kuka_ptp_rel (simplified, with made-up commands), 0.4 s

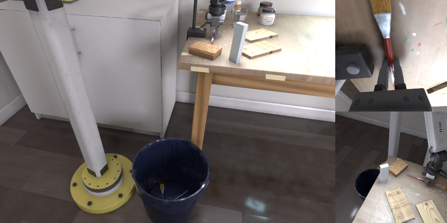R joints -62 78 64 0 39 -45, 370 489 763, 0 0 -100, 96 29 0, 10. Camera 658 -453 1109, -38 68 -63, 87 48 0

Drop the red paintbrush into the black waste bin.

PTP_REL {A1 0.25, A2 -5.95, A3 5.23, A4 0.00, A5 0.72, A6 -0.24}
GRIP(0.0)
